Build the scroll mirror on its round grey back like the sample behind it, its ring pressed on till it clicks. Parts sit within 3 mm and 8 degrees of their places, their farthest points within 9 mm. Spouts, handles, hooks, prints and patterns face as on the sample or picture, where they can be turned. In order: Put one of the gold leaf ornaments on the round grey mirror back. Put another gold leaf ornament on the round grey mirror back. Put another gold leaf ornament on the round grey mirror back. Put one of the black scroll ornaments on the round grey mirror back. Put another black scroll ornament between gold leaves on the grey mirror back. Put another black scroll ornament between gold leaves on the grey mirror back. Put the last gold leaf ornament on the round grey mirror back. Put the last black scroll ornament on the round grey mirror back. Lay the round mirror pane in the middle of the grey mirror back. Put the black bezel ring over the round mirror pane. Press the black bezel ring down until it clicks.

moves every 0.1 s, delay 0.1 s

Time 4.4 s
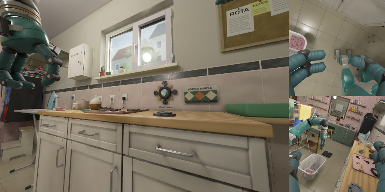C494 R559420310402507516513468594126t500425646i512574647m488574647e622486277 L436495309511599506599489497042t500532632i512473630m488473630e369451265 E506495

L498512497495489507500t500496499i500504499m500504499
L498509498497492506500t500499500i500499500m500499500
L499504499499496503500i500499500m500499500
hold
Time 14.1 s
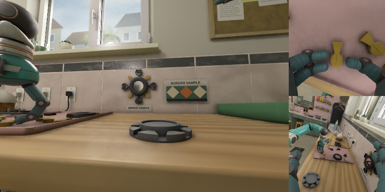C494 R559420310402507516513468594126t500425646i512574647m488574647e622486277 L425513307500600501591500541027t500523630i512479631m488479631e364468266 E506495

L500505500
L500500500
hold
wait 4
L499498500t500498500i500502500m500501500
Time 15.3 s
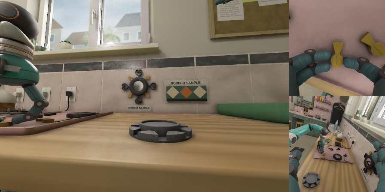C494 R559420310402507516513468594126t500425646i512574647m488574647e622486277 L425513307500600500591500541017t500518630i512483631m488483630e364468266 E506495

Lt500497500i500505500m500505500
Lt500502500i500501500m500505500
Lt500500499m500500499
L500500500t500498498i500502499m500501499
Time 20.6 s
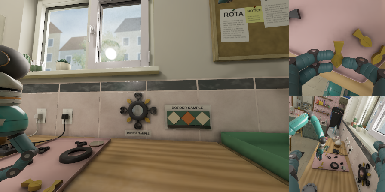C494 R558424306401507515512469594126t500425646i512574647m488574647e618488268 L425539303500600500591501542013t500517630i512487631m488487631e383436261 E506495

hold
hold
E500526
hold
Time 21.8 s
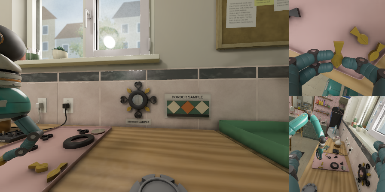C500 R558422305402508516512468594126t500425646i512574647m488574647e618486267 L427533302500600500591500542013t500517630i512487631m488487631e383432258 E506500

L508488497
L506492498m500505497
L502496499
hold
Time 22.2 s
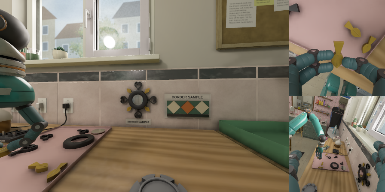C500 R558422305401508516512468594126t500425646i512574647m488574647e618486267 L430529301500600500591500542013t500517630i512487631m488487631e384431257 E506500

hold
hold
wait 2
L498498501
L496497501500499500500
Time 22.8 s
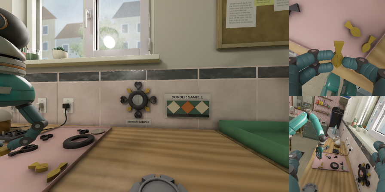C500 R558422305401508516512468594126t500425646i512574647m488574647e618486267 L429528301500600500591500542013t500517630i512487631m488487630e384431257 E506500

L495496501
L493495501500498500500e496500495
L492495502500497500500e496500494
L491494502500497500500e495501493
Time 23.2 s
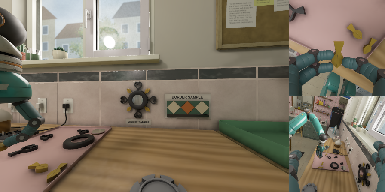C500 R558422305401507516512468594126t500425646i512574647m488574647e618486267 L427527302500600500589500545013t500517630i512487631m488487630e382432255 E506500

L489494501500497500500e493504492
L489491502500496500500
R500500500 L489492502500496501500
L488492501500496501500
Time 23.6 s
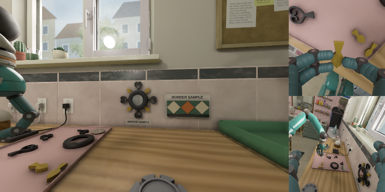C500 R558422305401507516512468594126t500425646i512574647m488574647e618486267 L422523302500600500587500550013t500517630i512487631m488487630e378434251 E506500

L487492501500496500500
L487492501500495500500e491506491
L488492500500495500500e493505492
L489492500500495500500e491509492
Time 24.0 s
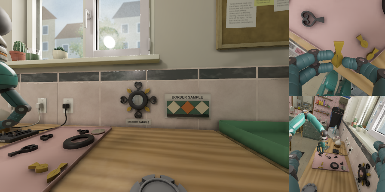C500 R558422305402507516512468594126t500425646i512574647m488574647e618486267 L416520303500600500583500556013t500517630i512487631m488487630e373437247 E506500

L489493500500496501500e489514494
L491494500500496501500e488516496
L492495500500496500500e489516497
L494496500500497500500e492514498
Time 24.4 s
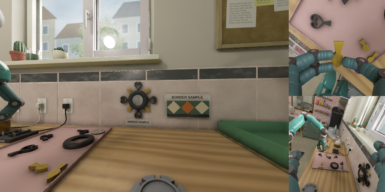C500 R558422305402508516512468594126t500425646i512574647m488574647e618486267 L413518303500600500580500561013t500517630i512487631m488487630e368444245 E506500

L495497500500498500500e494512499
L496497500500497501500e495509499
L496496501500497501500e496508500
L497497501499498500500e496508501
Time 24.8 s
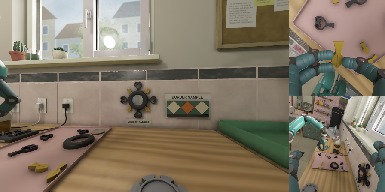C500 R558422305402508516512468594126t500425646i512574647m488574647e618486267 L411515303499600500577501564013t500517630i512487631m488487630e366448244 E506500

L498496502500498500500e496508502
L500496502500498500500e496509503
L502496503e498509506
L502496504e499508507
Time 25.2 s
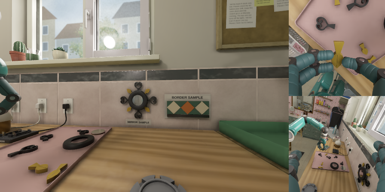C500 R558422305402508516512468594126t500425646i512574647m488574647e618486267 L411514304500600499576501565013t500517630i512487631m488487630e365452246 E506500

L503494504
L505493505
L506493506e501505510
L507491506500501500500e502501510
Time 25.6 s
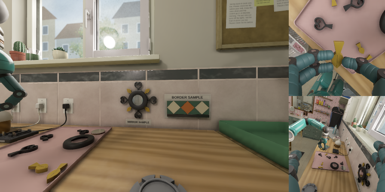C500 R558422305402508516512468594126t500425646i512574647m488574647e618486267 L413512306499600499576501565013t500517630i512487631m488487630e365455249 E506500

L509487507500504500500e504500513
L513487510500509500500e505501517
L521491514500520500500e509502526
L531494517501534500500e513504534
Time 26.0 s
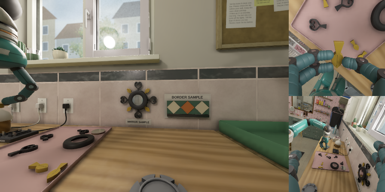C500 R558422305402508516512468594126t500425646i512574647m488574647e618486267 L419507311499600499585501552013t500517630i512487631m488487630e367455258 E506500

L536499516501542500500e517504537
L537504513500544500500e518505535
L537507510500544500500e518505532
L536509508501544500500
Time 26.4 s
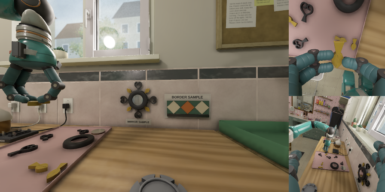C500 R558422305402508516512468594126t500425646i512574647m488574647e618486267 L435508317499600500599501489013t500517630i512487631m488487630e375457273 E506500

L535509507501542500500
L536512504500542500500
L535510503500541499500
L534510501500539499500
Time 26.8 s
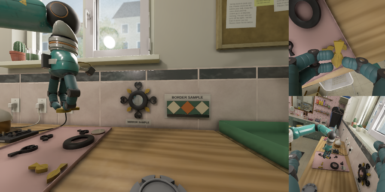C500 R558422305401508516512468594126t500425646i512574647m488574647e618486267 L451513319499600501573501431013t500517630i512487631m488487630e384462285 E506500

L533510499500537500500e522506521
L531510498500536500500
L530509497500535500500
L530509496500533499500
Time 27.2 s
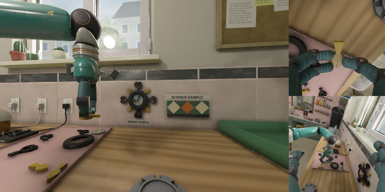C500 R558422305402508516512468594126t500425646i512574647m488574647e618486267 L465517318499600500525501403013t500517630i512487631m488487630e394466294 E506500

L528508495500531499500
L527508495501530499500
L525507494501528500500
L523507494500526500500
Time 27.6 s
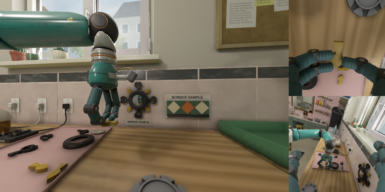C500 R558422305402508516512468594126t500425646i512574647m488574647e618486267 L478521315500600501474501403013t500517630i512487631m488487630e403469300 E506500

L522506494500524500500e518502509
L520506493500522500500
L518505493500520500500
L516504494500518499500
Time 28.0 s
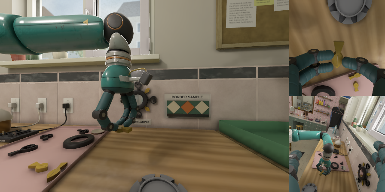C500 R558422305401508516512468594126t500425646i512574647m488574647e618486267 L486523313500600501447500415013t500517630i512487631m488487630e411471304 E506500

L514504495500516499500
L512504495500514500500
L510503496500512500500
L508502496500509500500
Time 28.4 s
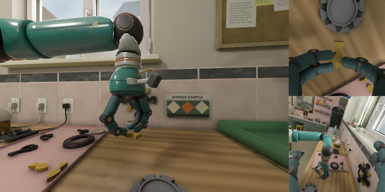C500 R558422305402508516512468594126t500425646i512574647m488574647e618486267 L491524311500600500430500429013t500517630i512487631m488487630e416472306 E506500

L506502497500507500500
L504502498500505500500
L502501499
L501500500500501500500
